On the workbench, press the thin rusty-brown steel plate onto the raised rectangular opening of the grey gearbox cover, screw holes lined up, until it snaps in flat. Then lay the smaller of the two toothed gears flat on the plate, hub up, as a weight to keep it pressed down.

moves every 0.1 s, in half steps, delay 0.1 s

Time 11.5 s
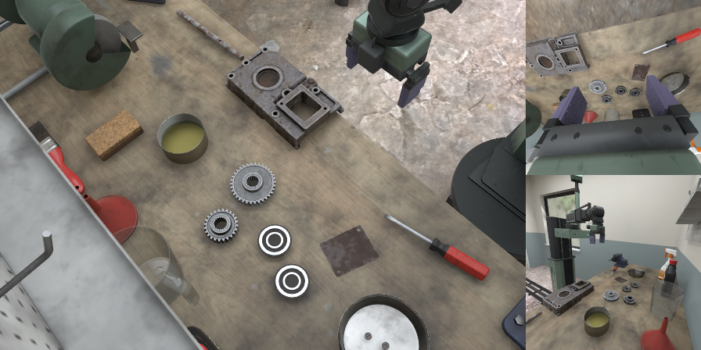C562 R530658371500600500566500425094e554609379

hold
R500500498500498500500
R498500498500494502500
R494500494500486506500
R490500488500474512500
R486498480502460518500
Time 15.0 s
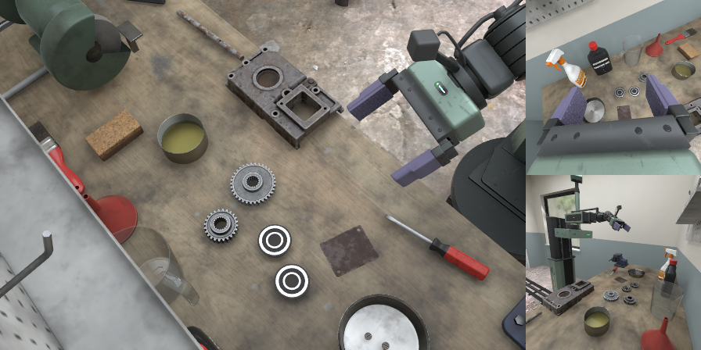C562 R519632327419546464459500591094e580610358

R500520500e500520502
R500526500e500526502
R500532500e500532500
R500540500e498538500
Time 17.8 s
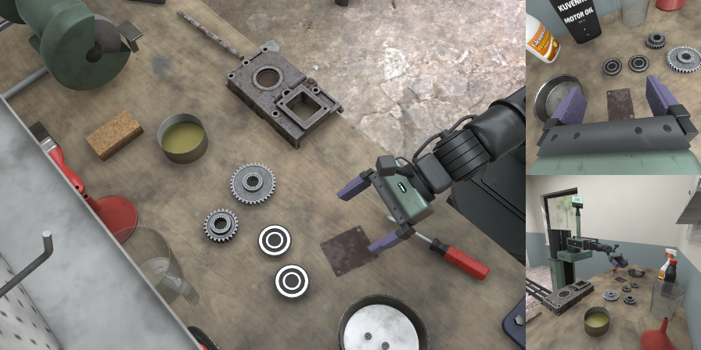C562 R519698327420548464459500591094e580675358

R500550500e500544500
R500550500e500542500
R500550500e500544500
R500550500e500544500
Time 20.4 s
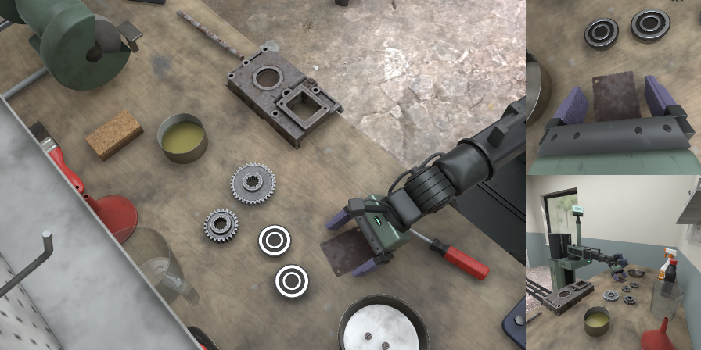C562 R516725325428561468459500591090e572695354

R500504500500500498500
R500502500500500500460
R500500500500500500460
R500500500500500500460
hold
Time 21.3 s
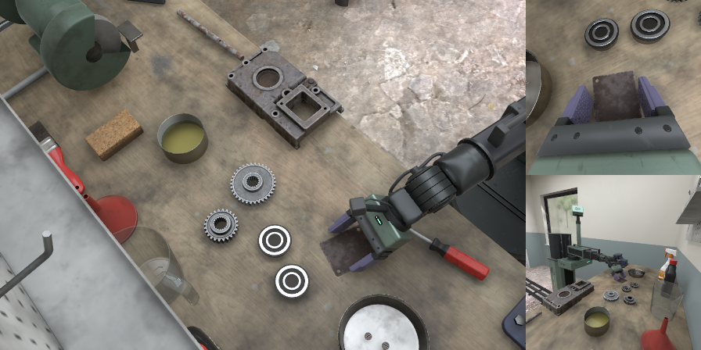C562 R516725325427560467459500591072e572696354

R500500498500500500490
hold
hold
R498500500
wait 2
R500496500
R500482500e500482500
R500466500e500466500
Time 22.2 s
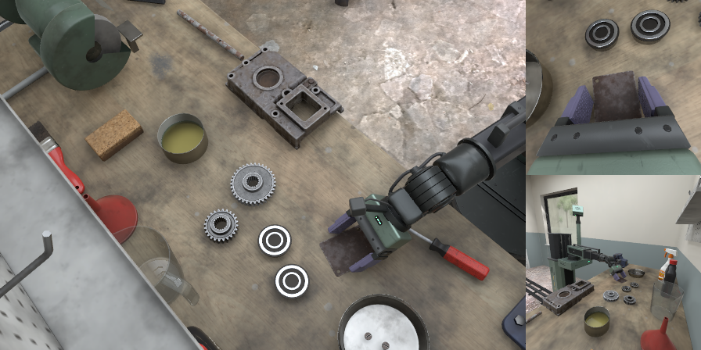C562 R516723325427560467459500591072e572694354

R500454500e502458500
R500450500e502456500
R500456500e500456500
R500470500e498468500
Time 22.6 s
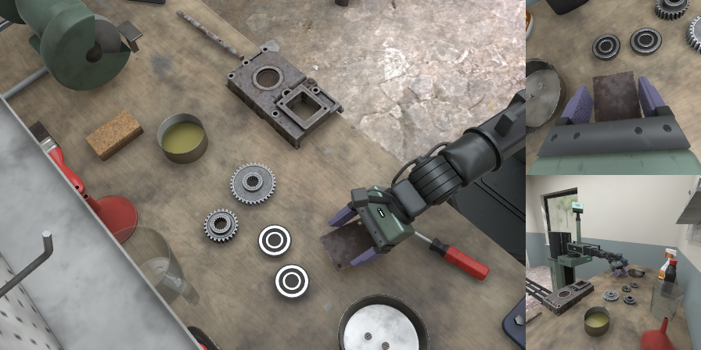C562 R516714325427560467459500591072e572684354

hold
hold
R500498502500502502500
R500492508498504506500
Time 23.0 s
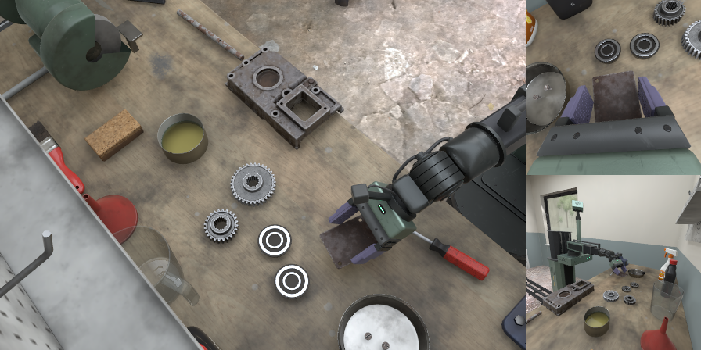C562 R515712325427560468459500591072e572683354

R500482518494508510500
R499474528494514516500
R497472542494524516500
R495476554496530514500
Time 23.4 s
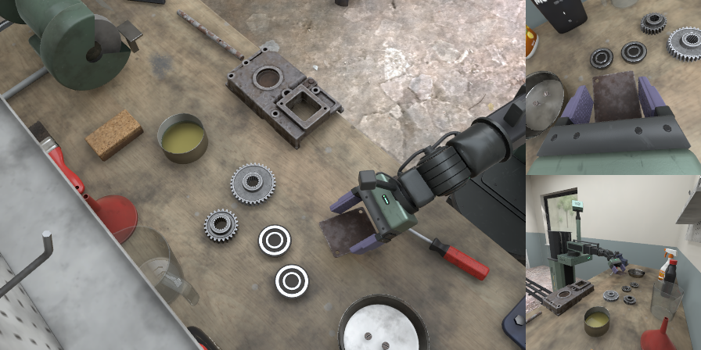C562 R515707331418551474470500595072e576683357

R493484568498538510500
R492492580500544506500
R490498586500548504500
R490500588500550502500
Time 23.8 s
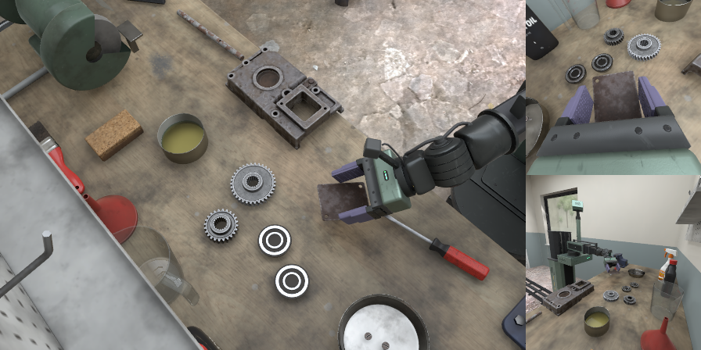C562 R513705348411546500500500600072e578683361

R492500588502550500500
R492498588502550500500
R492498586500550500500
R490498588500550500500
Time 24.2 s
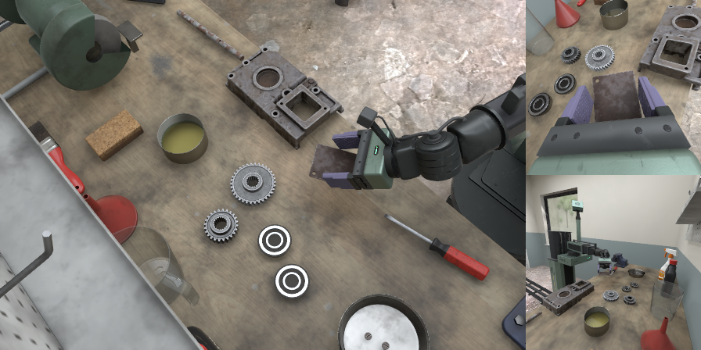C562 R511705367417546532536501593072e573683363

R492500588500550498500
R492500586500548498500
R494498576502544500500
R495500566502538500500
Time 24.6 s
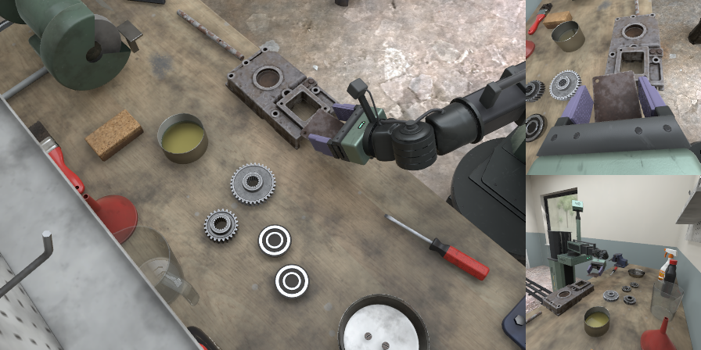C562 R509705385433546558566500575072e564683367

R497500546500528500500
R497500526500516500500
R498500510
hold
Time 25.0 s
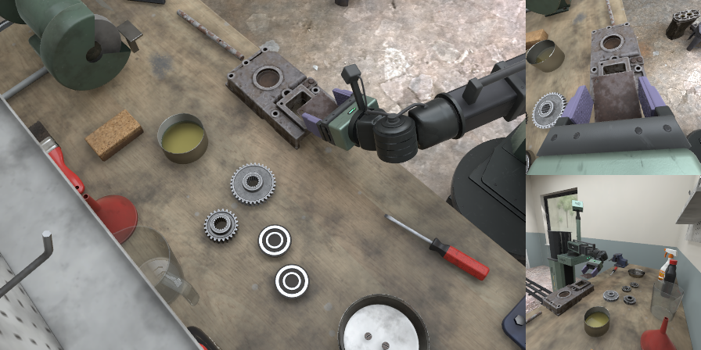C562 R508705392442546567575500566072e560683369

hold
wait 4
R498500504
R494502508500500498500
R484506516498500496500
